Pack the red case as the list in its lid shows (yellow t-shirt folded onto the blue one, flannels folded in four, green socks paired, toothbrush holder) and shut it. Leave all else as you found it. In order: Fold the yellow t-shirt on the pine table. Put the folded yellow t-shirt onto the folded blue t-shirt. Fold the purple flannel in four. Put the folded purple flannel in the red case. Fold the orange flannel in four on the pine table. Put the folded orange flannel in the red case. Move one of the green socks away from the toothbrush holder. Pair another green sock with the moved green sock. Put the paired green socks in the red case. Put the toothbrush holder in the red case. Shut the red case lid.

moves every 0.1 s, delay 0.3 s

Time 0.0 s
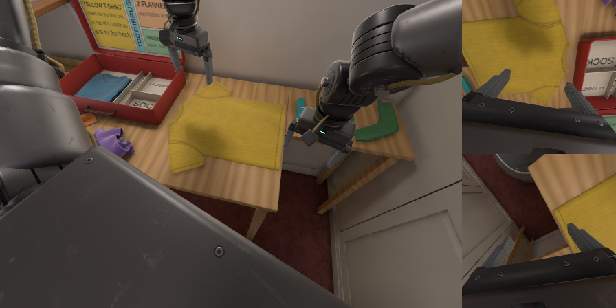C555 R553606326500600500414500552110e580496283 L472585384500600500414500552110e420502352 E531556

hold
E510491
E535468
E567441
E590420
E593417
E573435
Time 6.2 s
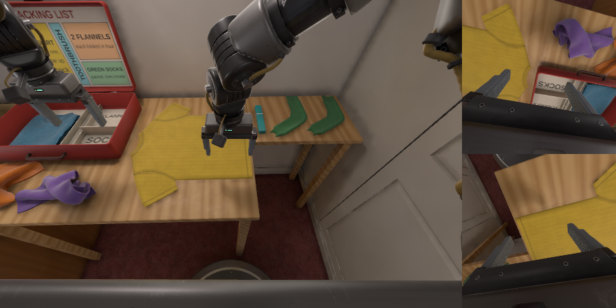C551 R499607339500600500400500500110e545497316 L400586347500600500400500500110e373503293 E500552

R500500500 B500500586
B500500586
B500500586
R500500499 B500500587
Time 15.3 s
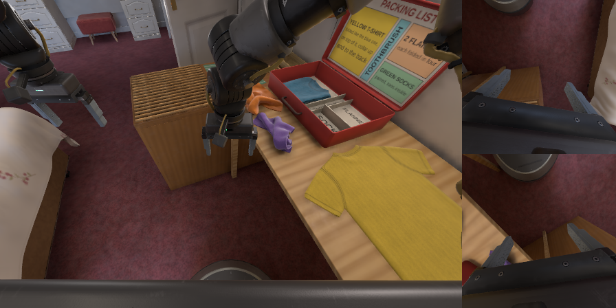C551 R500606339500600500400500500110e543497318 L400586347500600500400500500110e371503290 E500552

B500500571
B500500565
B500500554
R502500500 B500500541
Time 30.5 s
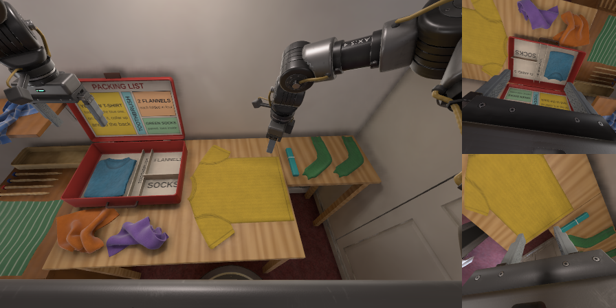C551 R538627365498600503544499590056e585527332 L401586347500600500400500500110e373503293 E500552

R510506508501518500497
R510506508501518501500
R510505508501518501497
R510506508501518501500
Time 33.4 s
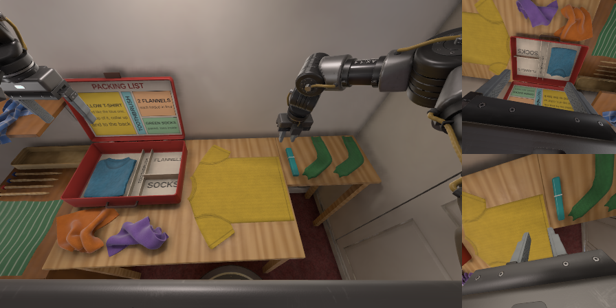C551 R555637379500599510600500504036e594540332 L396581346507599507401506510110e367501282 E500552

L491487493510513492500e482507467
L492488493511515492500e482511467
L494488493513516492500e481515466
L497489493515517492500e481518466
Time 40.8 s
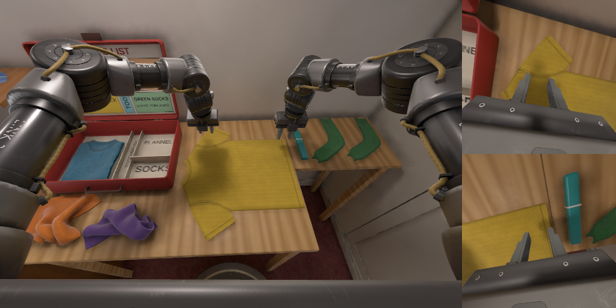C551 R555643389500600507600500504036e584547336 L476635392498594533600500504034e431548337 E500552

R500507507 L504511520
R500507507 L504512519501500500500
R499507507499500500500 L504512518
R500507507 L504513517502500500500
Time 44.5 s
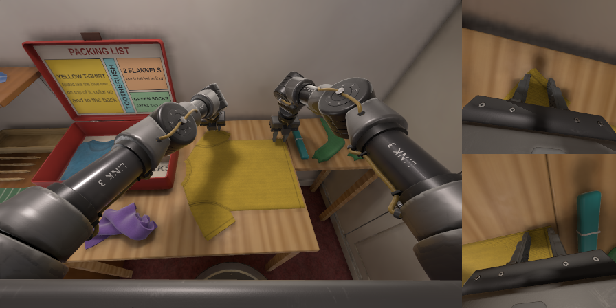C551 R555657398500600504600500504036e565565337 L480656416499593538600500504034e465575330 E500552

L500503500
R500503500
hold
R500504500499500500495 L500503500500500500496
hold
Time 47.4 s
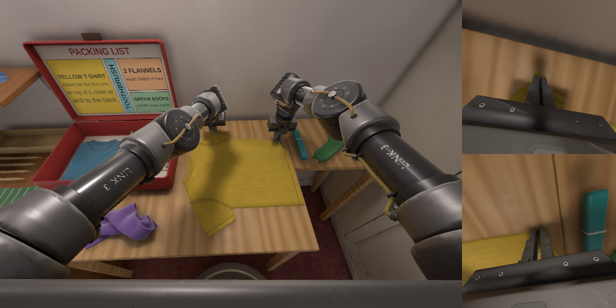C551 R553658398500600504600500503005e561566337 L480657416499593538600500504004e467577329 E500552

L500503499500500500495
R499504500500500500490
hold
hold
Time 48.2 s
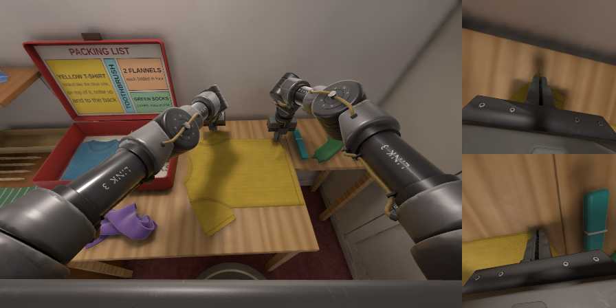C551 R553657398500600504600500503004e562566337 L480657416499592538600500504003e466577329 E500552

hold
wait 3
R500502499501500500500 L499500500e498496502
R499499499502500500500 L499495500501500501500e494488505
R500496499503500500500 L499492499e488482508
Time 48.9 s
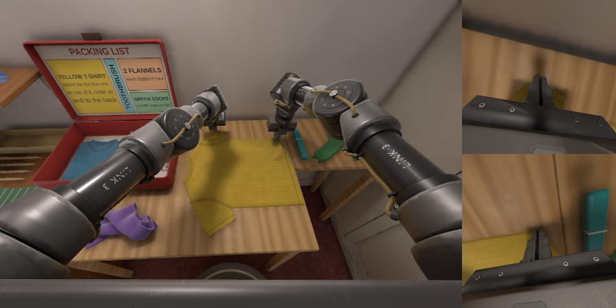C551 R553657398500600504600500503004e562566337 L480657416499592538600500504003e466577329 E500552

R500494499504500501500 L501488497501500500500e481479510
R500493498504499501500 L501486495501500500500e476481510
R499492497504499500500 L500484495502500500500e472482511
R500493498504500500500 L500485495
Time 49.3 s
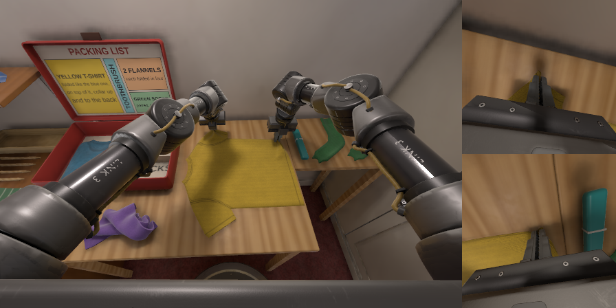C551 R553656397500600508600500503004e570562337 L480654415498592539600500504003e462571332 E500552

R500493498505500500500 L500486495502500500500
R500494497505500501500 L501486493
R500493497505500501500 L501485491502500500500
R501494496505500500500 L500485491
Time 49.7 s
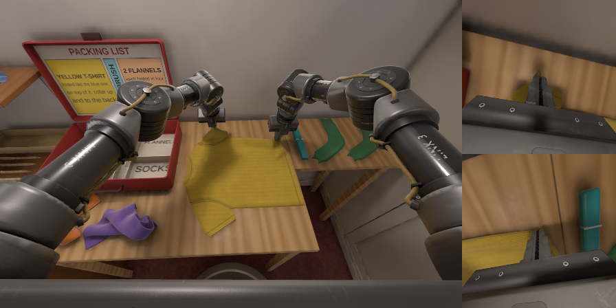C551 R553654397500599514600500504004e578558337 L481648413498591542600501504003e452564335 E500552

R500494495505500500500 L500487490502501500500
R500494495505500500500 L500486488502501500500
R501493494505500500500 L500486486502500500500
R501493493506500500500 L501486484502500500500
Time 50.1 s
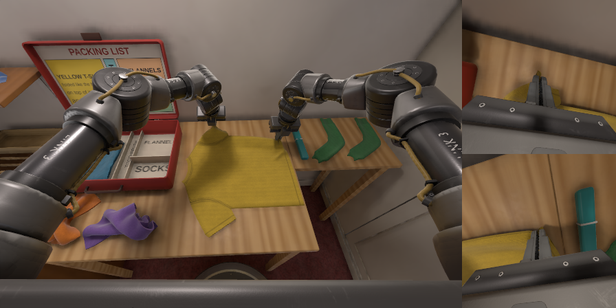C551 R553651395499598522600500504004e585555335 L481642410498590544600501503003e443558337 E500552

R501494492506500501500 L501486482502500500500
R500495491506500501500 L501488480502500500500
R500495491506500500500 L500489479502500500500
R501496491507500500500 L500491478502500500500
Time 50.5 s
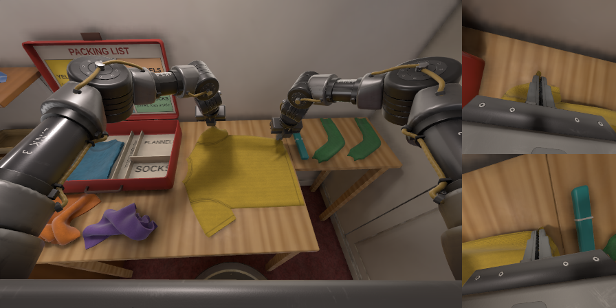C551 R553648392499595530600500504004e592553334 L481636403498588548600501503003e436553337 E500552

R501496490507500500500 L501491476502500500500
R501496488507500500500 L501492473503500500500e494488500
R501497488508500500500 L501493472503500500500e496488500
R500498488507500501500 L500496471502500500500e496490499
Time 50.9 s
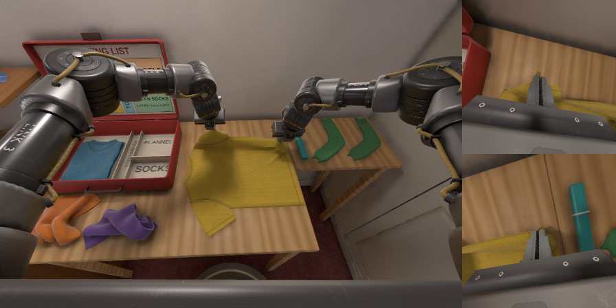C551 R553646388499592539600500504004e599551332 L481632394498586551600500503003e430549337 E500552

R500499488507499501500 L501497471502500500500e500494500
R501500488507499500500 L501500471503500501500e504496500
R501501487508500500500 L502502471503500500500e510490500
R501502487508500500500 L501504470503500500500e513486499
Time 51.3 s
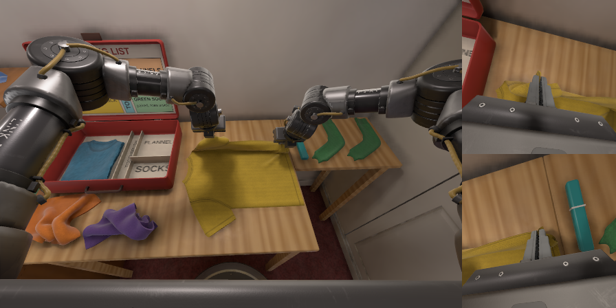C551 R553645384498587549600500504004e604552330 L482629382498584554600500503003e428545337 E500552

R501503487507500500500 L500506470e519486499
R501504488507500500500 L501508472502500501500e520491499
R500504490507500501500 L501508475503500500500e524493499
R500504490507500501500 L501509478e523496499
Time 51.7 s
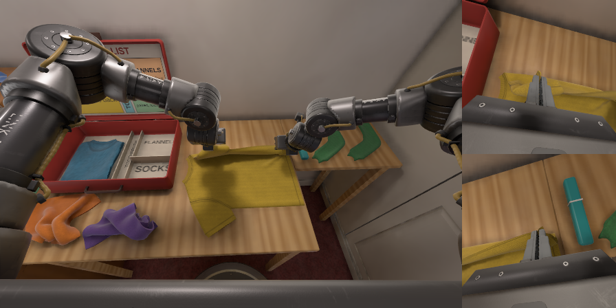C551 R554645378498581558600500504004e608554328 L482630370498581558600500503003e433540336 E500552

R501503491506500500500 L501508480502500500500e522500499
R501505492506500500500 L500510481502500501500e522505499
R500505493506500500500 L500511482502500501500e524504498
R500505493506500500500 L500512484502499501500e530500496
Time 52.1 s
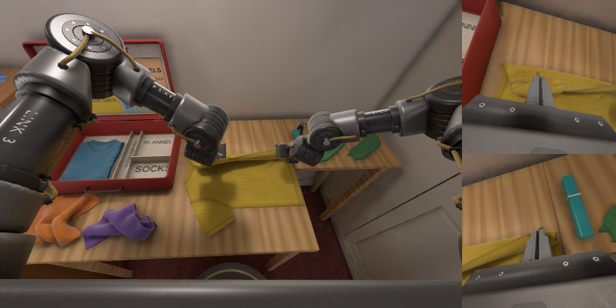C551 R554647374497576565600500504004e610558327 L482634360498579561600500503003e442539336 E500552

R500506493506500500500 L501513485502499500500e528504496
R500506495506500501500 L500514486502500500500
R500506496505500500500 L500514489502500500500
R500504497503500500500 L500509494
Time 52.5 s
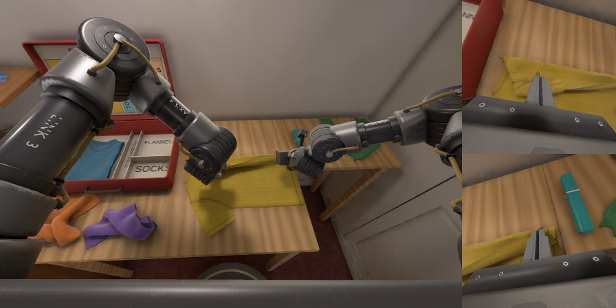C551 R554649371497570572600500504004e612562325 L483639353497577564600500504003e453540335 E500552

hold
hold
hold
hold
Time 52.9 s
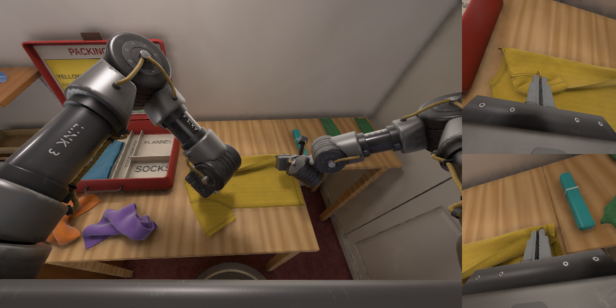C551 R554651370497566575600500504004e613564324 L483643350497576565600500504003e458544334 E500552

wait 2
R500497505502500500500e504503497 L499494509503503500500
R500494510504500500500e506504496 L499489518505507499500
R500494512505500500500e506505496 L499488522506508499500
R499494511505500500500e504503498 L499489521506508499500
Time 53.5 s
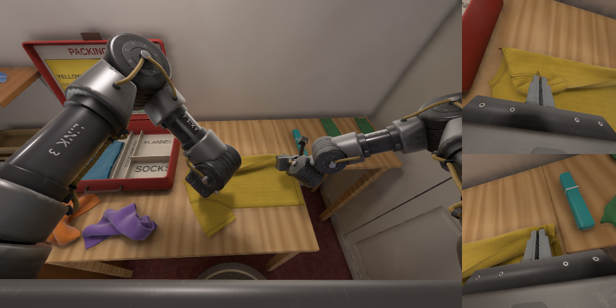C551 R554651371497565576600500504004e613565324 L483642351498575566600500502003e457544335 E500552

R499494510505500500500e502501498 L499491519506509499500e469502503
R500494509505500500500e502500499 L500491517506509499500e458509504
R500495508505500500500e501501499 L499493515506508498500e455515504
R500496508505500500500e500501500 L499494514507508498500e453517501
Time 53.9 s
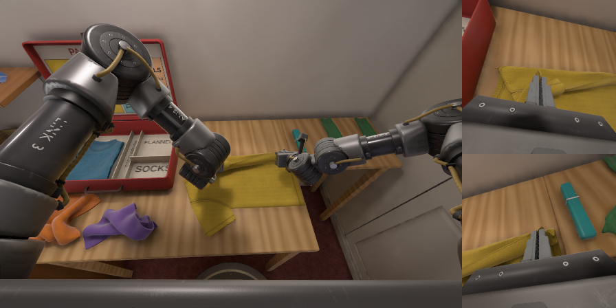C551 R554648375497560580600500504004e615566323 L482638360507569572600500491003e446542336 E500552

R499497507504500500500e498500501 L499495512507509498500e451515499
R500498505504500500500e496500503 L500496509506509499500e452513496
R499498503505500500500e494500504 L500497505506509499500e454512494
R499498502505500500500e492500505 L500498502506508498500e463506493
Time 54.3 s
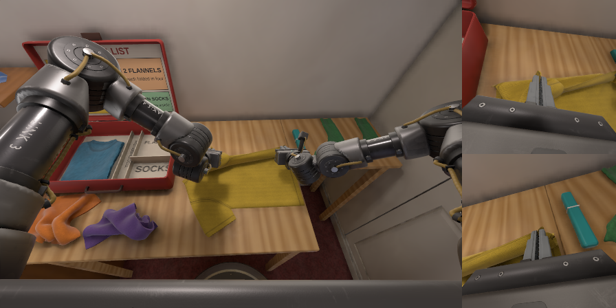C551 R554647379497555583600500504004e615567323 L482635366517562577598500479003e428548337 E500552

R500499501505500500500e489499506 L501499500506506498500e478503495
R500499501505500500500e487500507 L502499499506504497500e492500498
R500500500505499500500e487504507 L503501498506504497500e501499500
R500500500505500500500e488508505 L502502498506503497500e506505501
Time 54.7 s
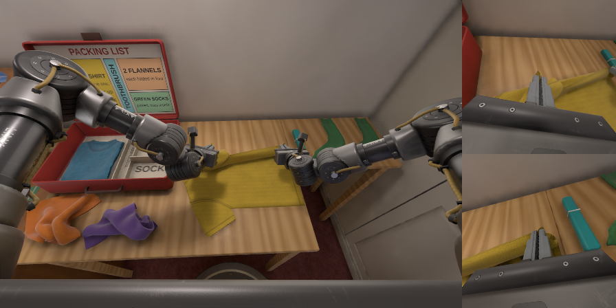C551 R554646380497549587600500504004e612567324 L482635368525555579595500470003e414552335 E500552

R500501500505500500500e491516501 L504503498506503497500e495529498
R500501500505500500500e495523497 L501504499506502497500e485549493
R500502500506500501500e495525496 L497505501507502497500e490551492
R500501500506500501500e492524497 L498505501508502498500e501543493
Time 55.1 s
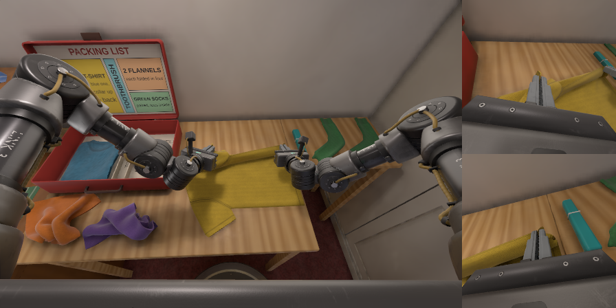C551 R554646380497544590600499504004e608570326 L483636367530548582594500466003e412557334 E500552

R500502499506500500500e491522497 L500507499508502498500e505537495
R500503499505500500500e491522497 L501509497507502497500e506535493
R500504499505500500500e492522496 L501510496507502497500e503535491
R500503498505500500500e492520496 L501510496507502498500e501532489
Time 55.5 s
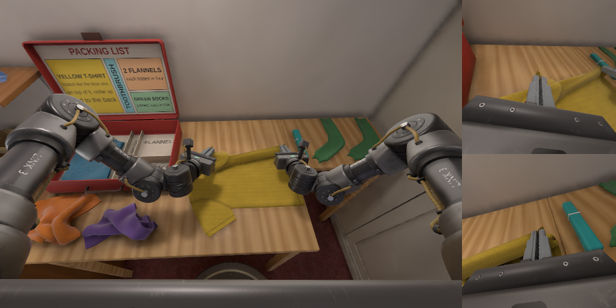C551 R554647379496537593600500504004e606580324 L482638367534540586593500463003e409575331 E500552

R500502498e494514496 L500507497
R501501499502500500500e497507498 L500503498502501499500
hold
hold
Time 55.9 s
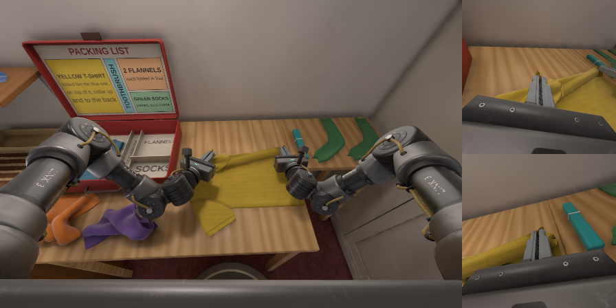C551 R554648378496531595600500504004e604587323 L482642366537531588592501461003e410586327 E500552

hold
R499497503498499500500 L500489504498499500500e492494499
R498493506497497500500e516483499 L500478509497497501500e483489498
R499491508497495500500e523480496 L500474512497496501500e480485499
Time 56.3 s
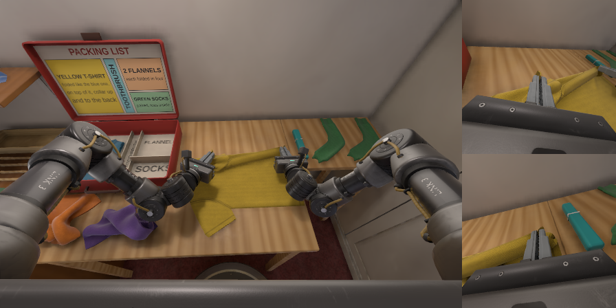C551 R554648378496530595600500504004e603588323 L482642366537531588592500461003e410587327 E500552

R499493506496494500500e523482494 L500476512497497501500e481483499
R499493506496495500500e521483494 L501479513497497501500e481483499
R499494506496495499500e519485494 L500481514496497501500e480486496
R499495507496495499500e518487493 L499484514496497501500e480493494
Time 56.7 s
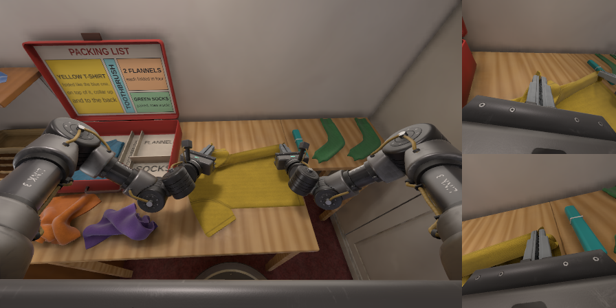C551 R554646381491534593600500510004e610581322 L482633370532535588594500465003e403582327 E500552

R499496507496495500500e516489493 L499487514496497501500e482497493
R499497506496495500500e514492493 L499492514497497501500
R500498506496495500500e512492494 L499495515497498501500
R500499507495494500500e512490494 L500498516496497501500
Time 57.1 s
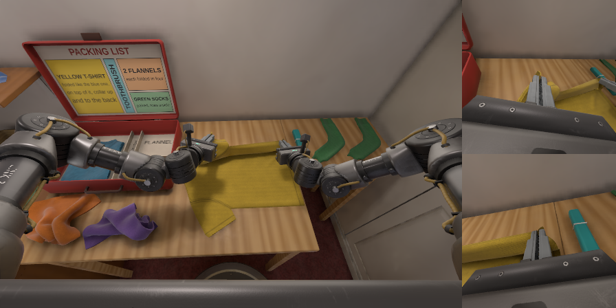C551 R553644384485539591599500516004e617576319 L482626377527540588596500470003e396578325 E500552

R500500507494494500500e511489495 L499501517495497502500
R500500506493494500500e510490495 L499502517495497502500
R500501506493494499500e508491496 L499504518495496502500
R500501506493494499500e506492497 L499505519495496501500
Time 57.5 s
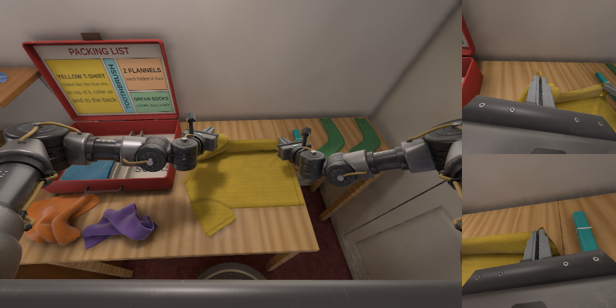C551 R553643387478545586597501524004e622572317 L482624384523544587597499475003e395583322 E500552

R500502506493494500500e503494499 L499506520495496501500
R500502506494494500500 L499508520495496501500
R500503506494494500500 L499510520495496501500
R500503507493494500500 L499512521495496501500
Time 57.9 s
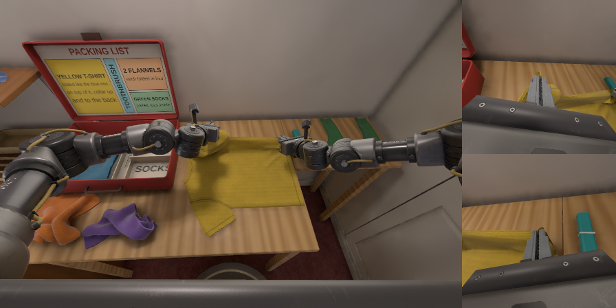C551 R553644390472554579595503532004e624569316 L481626392518551584598499480003e399588322 E500552

R500504506493494500500 L499513521496497501500
L499509513497498501500
hold
R499500499 L500499500
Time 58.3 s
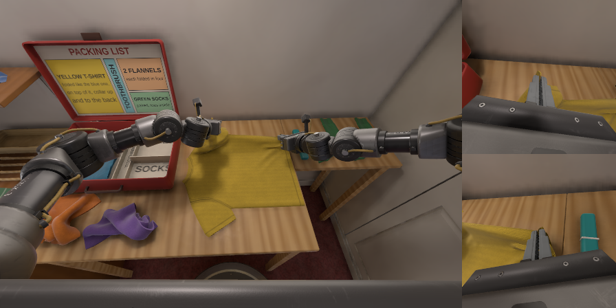C551 R553645392465561571592507539004e624566317 L481631401512557581599499485003e406590324 E500552

L500500499
hold
L500500500
hold
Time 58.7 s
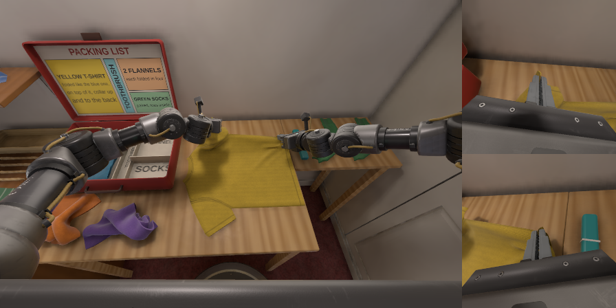C551 R553646393464561571591507540004e623566317 L481632402512558581599500486003e407590325 E500552

R500500500500499500500
R500499499501496498500 L500499497501500500500
R501499497502492496500 L500499494502501500500
R501499496504490496500 L500498492503502500500
R500499496504489496500 L500498491503502499500
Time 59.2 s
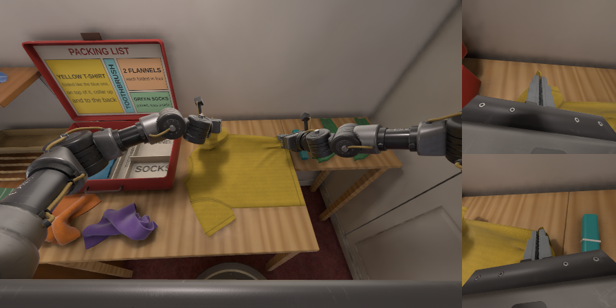C551 R553646393464561570591507541004e623566317 L481632402512558581599500486003e407590325 E500552

R501499496504488495500 L501498490503502499500
R501498497504488495500 L500499490503503499500
R501499496505488495500e507502494 L500499491503503500500
R500499496504489495500e506506494 L500499491502502500500
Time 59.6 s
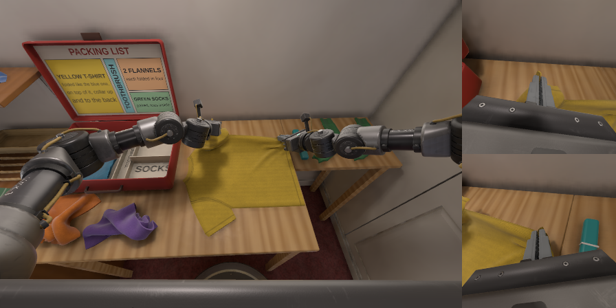C551 R553645391458560568584499554004e625565316 L481631398514554583599499484003e403590324 E500552

R500499496504489495500e505503495 L500499491503502499500
R501499496504488495500e503496498 L500499491503502499500
R500500495504488495500 L500500491503503499500
R500500496504489495500 L501499491502503500500
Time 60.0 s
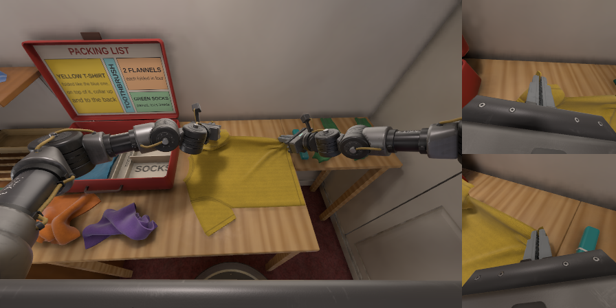C551 R553645390451560564574489567004e628566314 L481631394517551584598500480003e400588323 E500552

R501499496504489495500 L500499492503502500500
R501499496504488495500e504502496 L500500491503502500500
R501500495504488495500e504503496 L500500491503502499500
R500501495504489495500 L501499491503503499500
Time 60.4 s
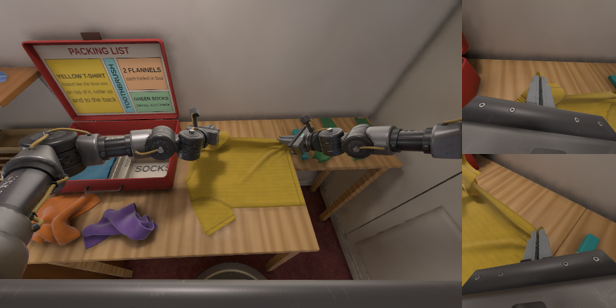C551 R553645388445560559561480577004e628564313 L482630391521548585597500476003e397586322 E500552

R500499496504489495500 L500500491
R501499496504489495500 L500500491502502500500
R501500495504488495500 L500500491503503499500
R501500495504488495500 L500500492503503499500
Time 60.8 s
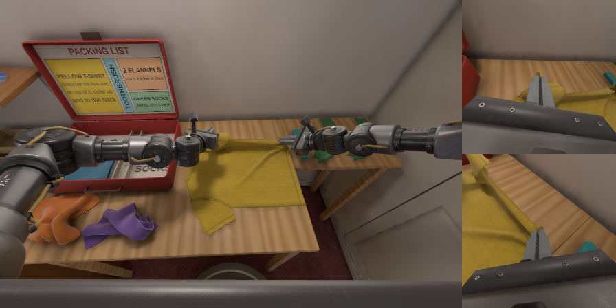C551 R553645386440560553546472584004e629564313 L482630387524544587596500473003e396584322 E500552

R500500495505489495500e501502499 L500500492503502500500
R500500495506490494500e502503498 L500500492502501500500
R501501495507490494500 L500501491502501500500
R501501495507489494500 L501502491502501499500
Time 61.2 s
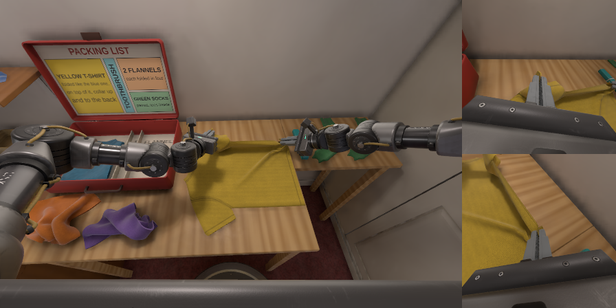C551 R554645384436562546529464589004e629563313 L482630383528541587595500470003e395582323 E500552

R501501495506489494500 L501503491
R501501496506490494500 L500503492501501500500
R501501495507490494500 L500503492501502500500
R501502495507490493500 L500504491502502499500
